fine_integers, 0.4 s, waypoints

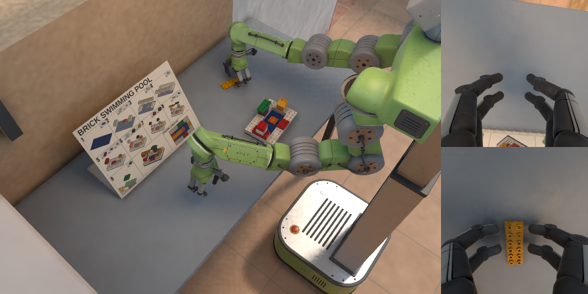R 663 -56 12, 0 0 -100, -94 34 0, 42, tips 19 -29 130, 18 29 130, -18 29 130, -18 -29 131. L 407 447 69, 0 0 -100, -8 100 0, 39, tips 19 27 147, 18 -28 146, -18 -27 146, -18 27 146. Base. Camera -45 920 1249, 36 -44 -82, -77 -64 0
66313,-5572,1173,18082,-25646,-46,4168,1891,-2907,13021,1842,2861,13032,-1842,2895,13036,-1842,-2920,13064,40675,44716,6910,-1290,31380,2,3881,1851,2715,14676,1842,-2766,14646,-1842,-2696,14640,-1842,2712,14629,0,0,0

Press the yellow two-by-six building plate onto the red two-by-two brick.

66380,-5601,-593,18101,-25681,-2,4158,1891,-2920,13022,1842,2820,13027,-1842,2821,13037,-1842,-2933,13060,40640,44710,6922,-1291,31380,10,3897,1851,2716,14681,1842,-2800,14654,-1842,-2725,14647,-1842,2730,14628,-1,-7,-3
